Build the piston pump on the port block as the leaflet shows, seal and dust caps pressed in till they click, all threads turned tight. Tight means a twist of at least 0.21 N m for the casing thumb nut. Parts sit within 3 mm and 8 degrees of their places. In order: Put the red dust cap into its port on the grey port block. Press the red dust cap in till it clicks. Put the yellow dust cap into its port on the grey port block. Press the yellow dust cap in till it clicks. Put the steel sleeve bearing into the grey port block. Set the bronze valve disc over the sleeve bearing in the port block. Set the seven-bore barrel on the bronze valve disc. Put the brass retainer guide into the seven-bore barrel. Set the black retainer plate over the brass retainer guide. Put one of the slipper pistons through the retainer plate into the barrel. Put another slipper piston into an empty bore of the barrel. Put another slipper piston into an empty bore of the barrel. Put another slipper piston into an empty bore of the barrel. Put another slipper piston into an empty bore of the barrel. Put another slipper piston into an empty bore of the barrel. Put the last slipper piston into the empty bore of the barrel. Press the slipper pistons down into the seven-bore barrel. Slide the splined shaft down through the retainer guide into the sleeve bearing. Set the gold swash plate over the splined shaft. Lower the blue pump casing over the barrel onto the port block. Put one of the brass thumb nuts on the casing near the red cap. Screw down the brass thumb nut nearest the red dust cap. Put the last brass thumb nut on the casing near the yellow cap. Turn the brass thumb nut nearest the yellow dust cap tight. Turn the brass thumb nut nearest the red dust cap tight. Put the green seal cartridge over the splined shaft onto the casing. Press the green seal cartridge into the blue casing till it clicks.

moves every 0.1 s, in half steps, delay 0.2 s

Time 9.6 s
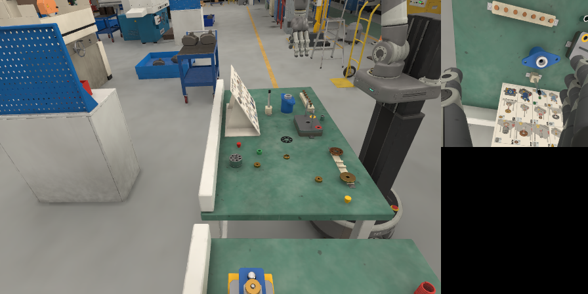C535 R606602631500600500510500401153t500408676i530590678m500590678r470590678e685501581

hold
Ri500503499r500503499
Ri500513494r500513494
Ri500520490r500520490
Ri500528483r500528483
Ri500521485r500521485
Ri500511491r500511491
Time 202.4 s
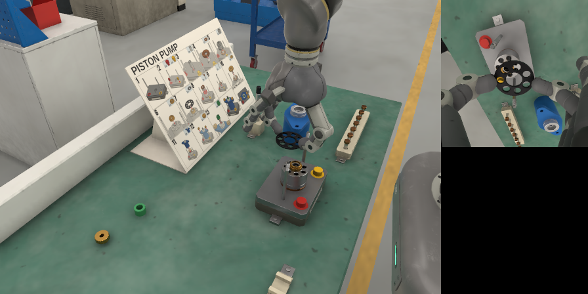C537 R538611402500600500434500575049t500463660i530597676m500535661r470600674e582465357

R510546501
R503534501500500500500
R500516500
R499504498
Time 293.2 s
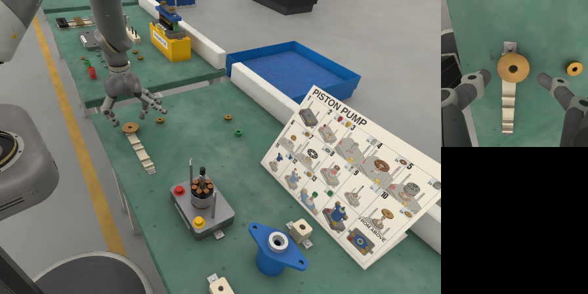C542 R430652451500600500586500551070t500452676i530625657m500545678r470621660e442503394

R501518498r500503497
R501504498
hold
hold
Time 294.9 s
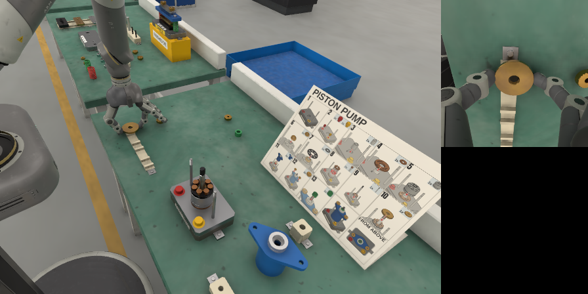C542 R430660451500600500585500552053t500460676i530619662m500537678r470619662e443507399

R503462495i500492505r500492505
R506452490i500492505r500492505
R515446481i500492505r500492505e501468451
R523444472i500492505r500492505e502466442
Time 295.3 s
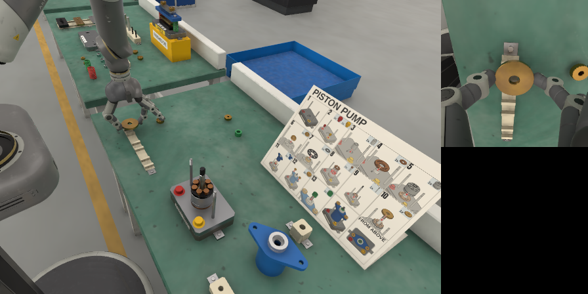C542 R430654450500600500585500552053t500460676i530609669m500537678r470609669e442504395

R531446463i500492504r500492504e498466440
R534450458e494466439
R538456453e493470441
R539462451i500496501r500496501e492474442
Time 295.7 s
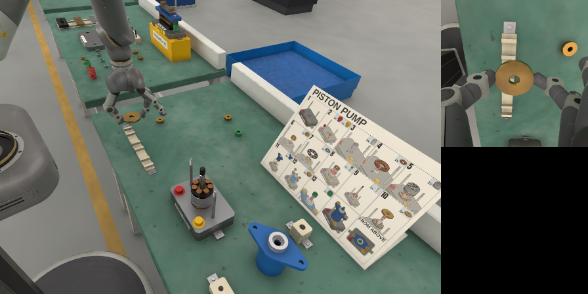C542 R436642443500600501585500552053t500460676i530599675m500537678r470599675e442496383

R541466451e491478444
R542468449e488478445
R542470449498502499500e486480448
R542472446e484482451
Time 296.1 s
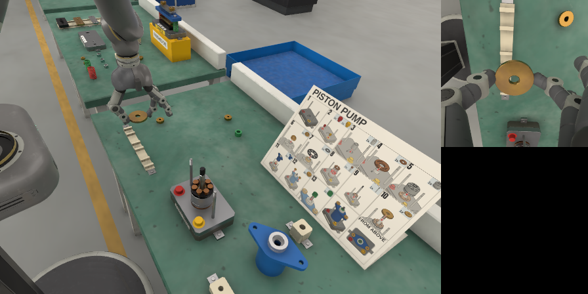C542 R445633433500600501585500552053t500460676i530594676m500537678r470594676e440490370

R544474447e482482455
R544474447
R545478445
R545480445
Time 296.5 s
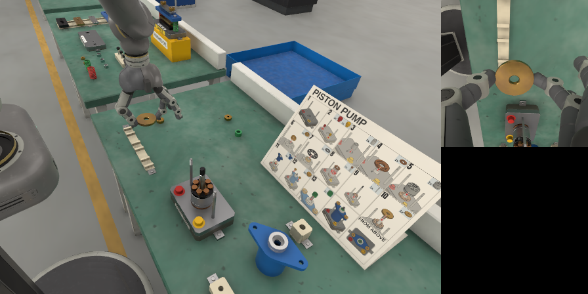C542 R454627421500600500586499552053t500460676i530594676m500537678r470594676e436485358

R545480445
R545480445
R546482444
R546482444
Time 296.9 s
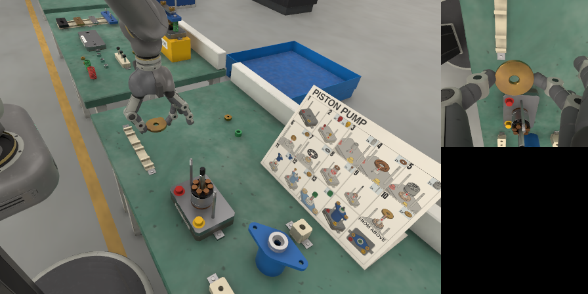C542 R464623409500600500586500552053t500460676i530594676m500537678r470594676e432482350

R546484444
R545486445e496500473
R545488445
R546488444
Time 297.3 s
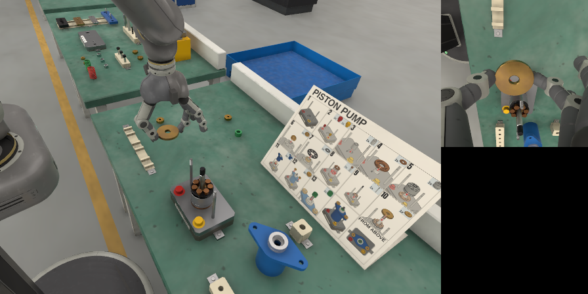C542 R474619397500600500586500552053t500460676i530594676m500537678r470594676e428481344

R547488442
R546490444
R546492444
R547494442
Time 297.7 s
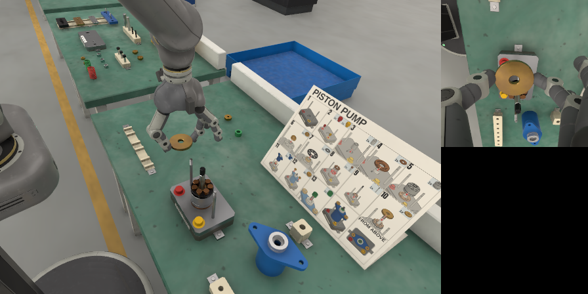C542 R485617384500600500586500552053t500460676i530594676m500537678r470594676e428481339

R542498446
R539502451e519512474
R530508465
R521510475
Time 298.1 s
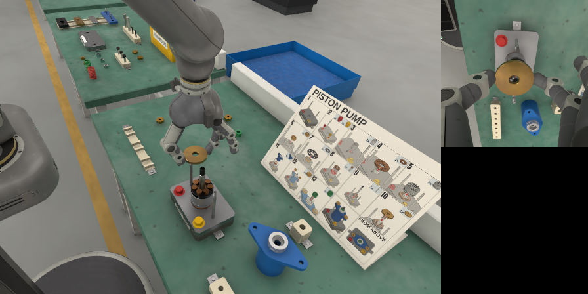C542 R494616372500600500586500552053t500460676i530594676m500537678r470594676e430482334

R509508489
hold
hold
hold
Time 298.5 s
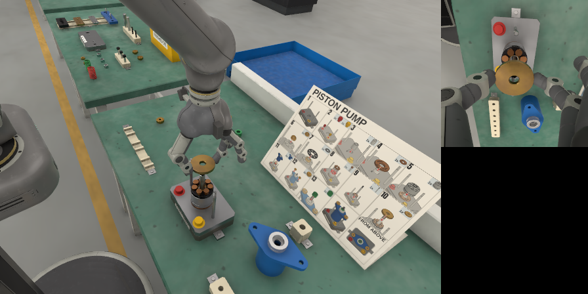C542 R498618368500600500586500552053t500460676i530594676m500537678r470594676e433484330

R500514500
R498530499
R498540499
R500544500
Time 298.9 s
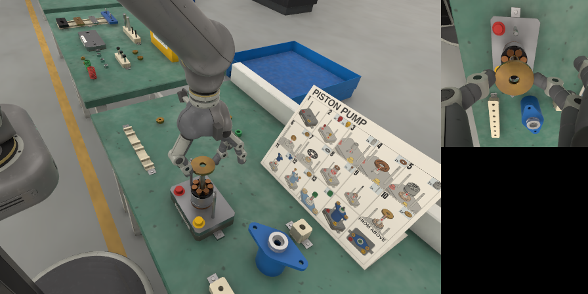C542 R498621368500600500586500552053t500461676i530594676m500537678r470594676e434485330

R500546500
R500544500
R500538500
R500532500
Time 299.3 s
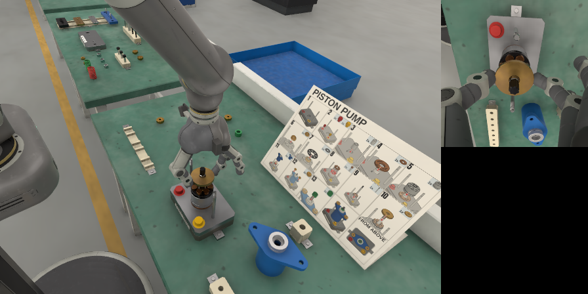C542 R498631368500600500586500552053t500461676i530594676m500537678r470594676e441489330

R498518499
hold
hold
R500498500
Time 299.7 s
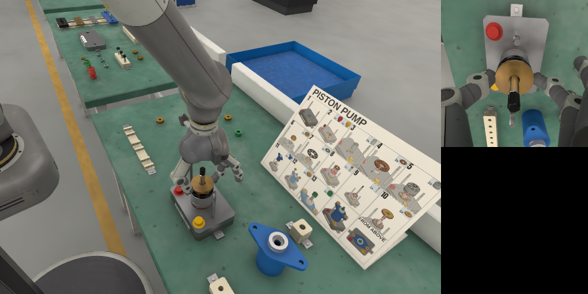C542 R498636368500600500586500552053t500461676i530594676m500537678r470594676e447492330

R502500501t500515497m500477494
Rt500505499m500492499
Rt500499500m500501500
Rt500498500m500502500
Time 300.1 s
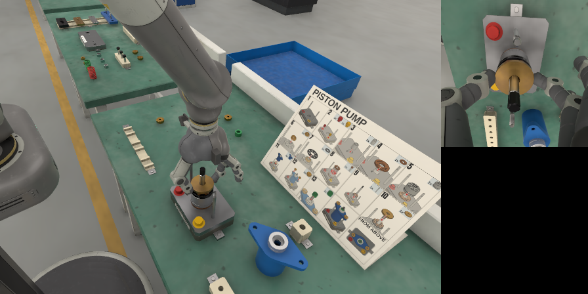C542 R498636368500600500586500552054t500460676i530594676m500537678r470594676e446492330

Rt500497500m500503500
Rt500496500m500503500
Rt500494500i500513493m500505500r500514493
Rt500496500i500517491r500517491
Ri500522488r500521488
Ri500515491r500514490
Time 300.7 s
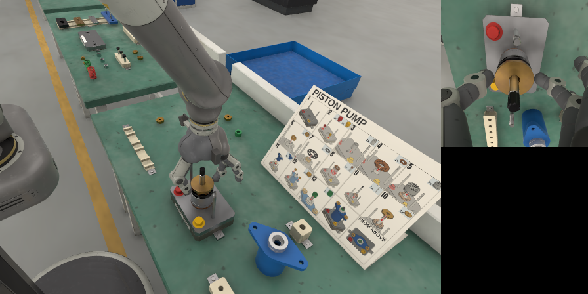C542 R498636368500600500586500552063t500455676i530596675m500542678r470597675e446492330

Ri500512491r500512491
Ri500506494r500508493
R500494500i500505496r500506495
R500472500i500503497
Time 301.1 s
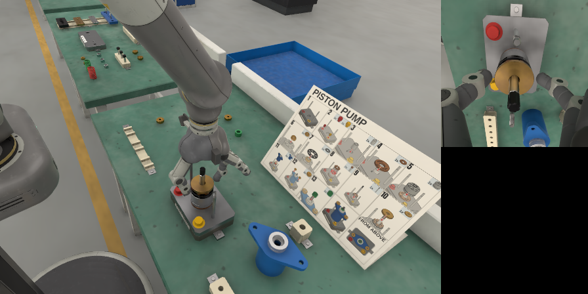C542 R498636368500600500586500552068t500453676i530618663m500544678r470618662e446492330

R502448497i500503497r500502499e464480493
R512422489500498500500i500505496e450474489
R527408477500496500500i500505496e449474491
R544416462499492502500
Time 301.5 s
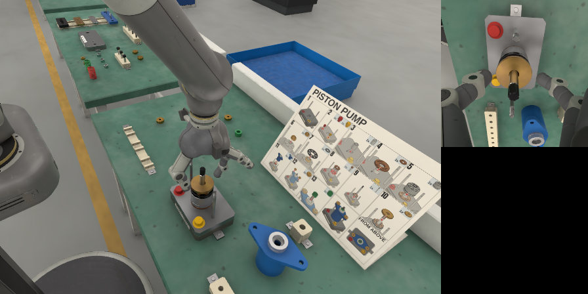C542 R499630368501600500586500552068t500453676i530618663m500544678r470625657e442489330

R561432449499488502500i500504496
R575450439500482500500
R580466431500480500500
R582486429499478502500e543536456
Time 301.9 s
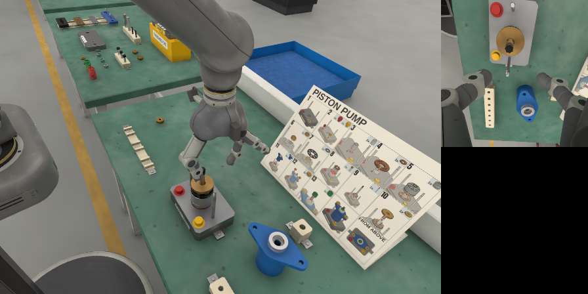C542 R508612360501600500582500557068t500453676i530623659m500544678r470625657e434485327

R584504428499478502500
R583522430500482500500
R577538436498484499500
R566560445498488499500
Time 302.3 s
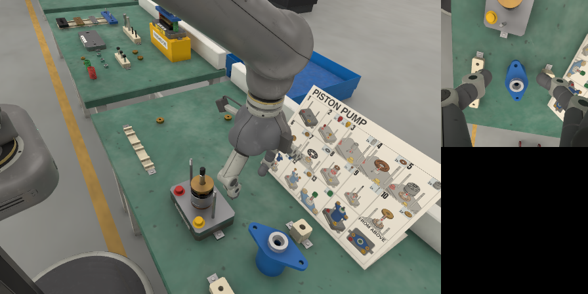C542 R526609345500600500572500570068t500453676i530624657m500544678r470625657e443493318

R553576455499494497500
R535576472e540550476
R516562486
R504534498
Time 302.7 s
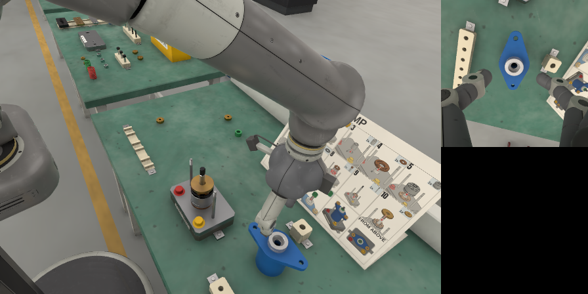C542 R541621332499600500565500576068t500453676i530624657m500544678r470625657e456506312

hold
R499500502
hold
R500502500t500504500m500496500
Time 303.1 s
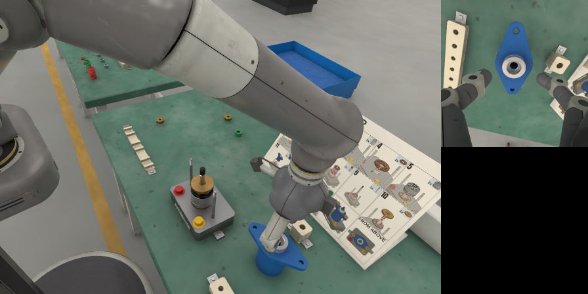C542 R543629331500600500565500576068t500453676i530624657m500544678r470625657e460510310

R500512500t500505500m500495500
R500524500502500501500t500505500m500495500
R500534500m500496500
R500536500t500509499i500495504m500487498r500497503
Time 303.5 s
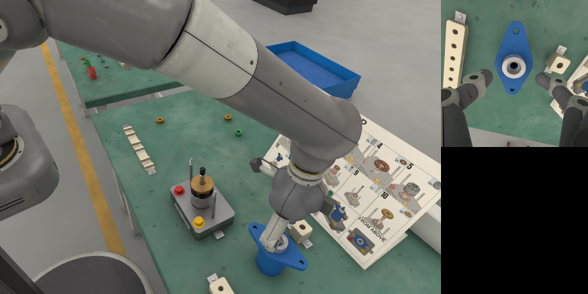C542 R543630330501600500565500576063t500456676i530624657m500542678r470625657e460511309

R499530502t500503499i500500501m500495499r500499500
R500520500t500500501i500501499m500502500r500500499
R500510500t500497500r500502498
hold
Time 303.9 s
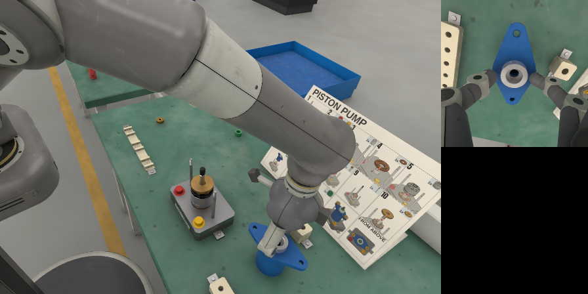C542 R543638330500600500566500576047t500462675i530622659m500532677r470623659e463515309

Rt500499500
hold
Rt500504500m500496500
Rt500505500
Rm500496500
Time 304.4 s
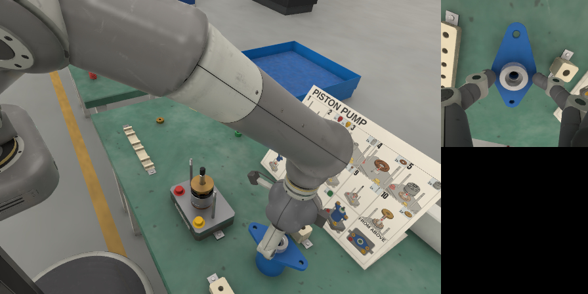C542 R543639330500600500565500576056t500459676i530624657m500538678r470625657e463515309

Rt500505500m500501500
Rt500505500
Rt500505500
Rt500500501m500500501
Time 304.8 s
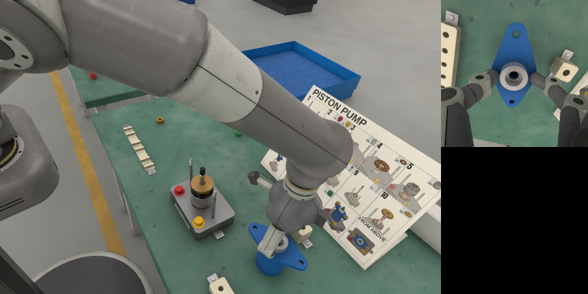C542 R543639330500600500565500576048t500465676i530624657m500535678r470625657e463515309

Rt500510497i500497503m500483496r500497503
Rt500521493i500495505m500466489r500493506
Rt500530488i500493506m500457481r500493506
Ri500492506m500460482r500492506
Rt500530488i500492506m500458481r500492506
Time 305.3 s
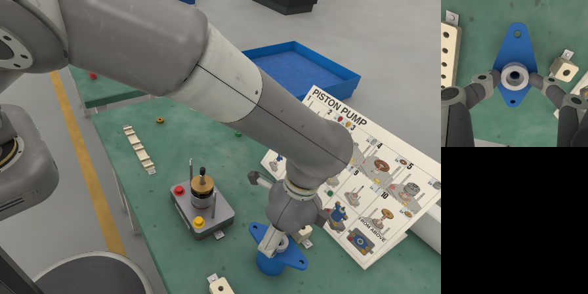C542 R543639330500600500565500576038t500469675i530623659m500530677r470622659e463515309

R500496500i500492506r500492506
R500486500t500529489i500492505r500492505
R500474500i500492505r500492505
R499458502i500492505r500492505
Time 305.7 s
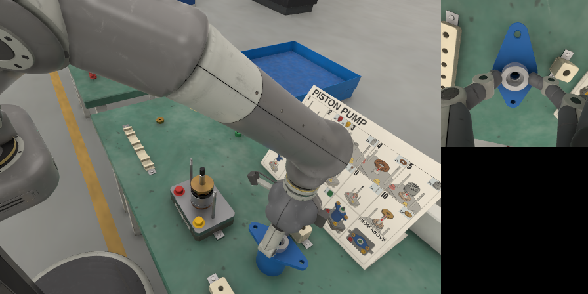C542 R543639330500600500565500576037t500470675i530613666m500530677r470612667e463515309

R495444504i500492505r500492505
R492434509
R485430512499502502500e471466508
R480430516499504502500
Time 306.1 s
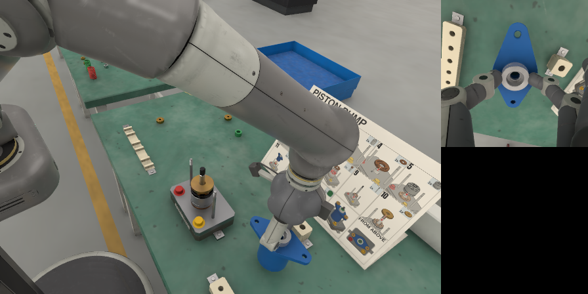C542 R542631331500600501565499576037t500470675i530603673m500530677r470603673e460511310

R475432520500504500500
R471434527500506500500
R463440531500508500500
R459446533500508500500
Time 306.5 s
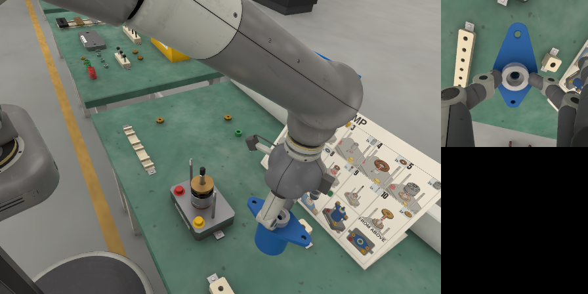C542 R539617334500600500567500574037t500470675i530600675m500530677r470600675e453503312

R457448537500510500500
R456452538499510502500
R452458541501512503500
R451464542502514501500e456470524
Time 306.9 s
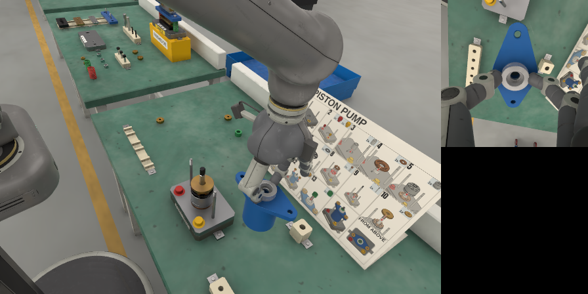C542 R530605341501600500572499570037t500470675i530600675m500530677r470600675e443493318

R449466543500514500500e455470526
R446468544500514500500
R447472545500512500500
R446478546499512502500
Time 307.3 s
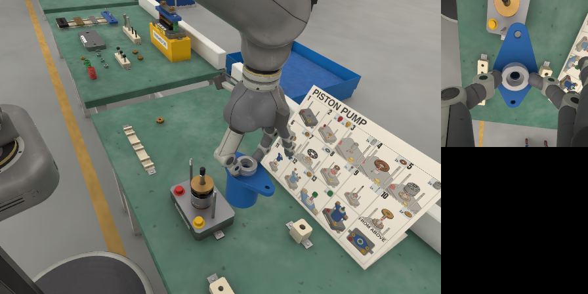C542 R519597350501600500578500562037t500470675i530600675m500530677r470599675e433486324

R446482546501512503500
R449486546502508501500
R453492539500506500500
R462500530
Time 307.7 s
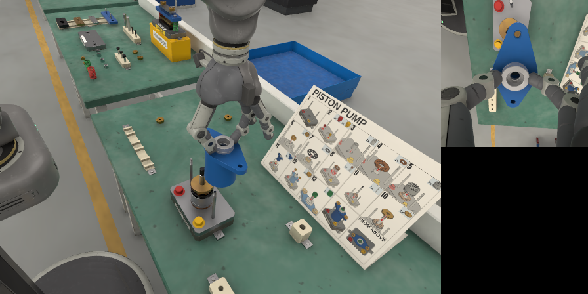C542 R507593361500600499584500554037t500470675i530600675m500530677r470599675e423480333

R474506521
R489504510
hold
hold
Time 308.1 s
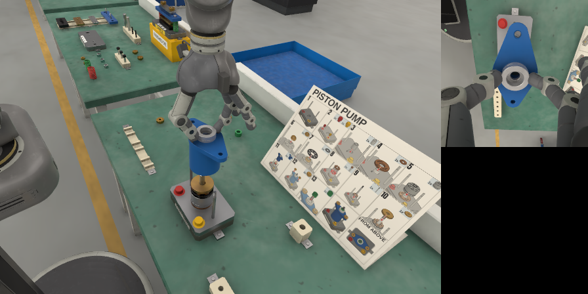C542 R499593368501600499585500552037t500470675i530600675m500530677r470599675e416478338

R499522497502500501500
R497548498
R497556498502500501500
R498550499e534514477
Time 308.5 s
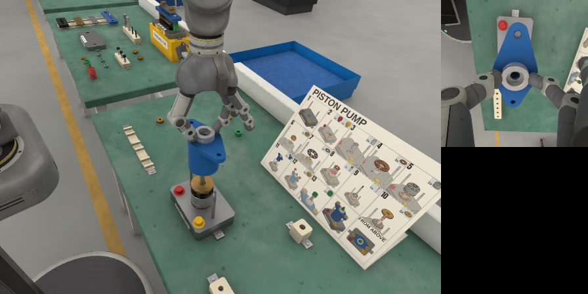C542 R498595368500600500585500552037t500470675i530600675m500530677r470599675e418478337

R500528500
R500506500
hold
hold
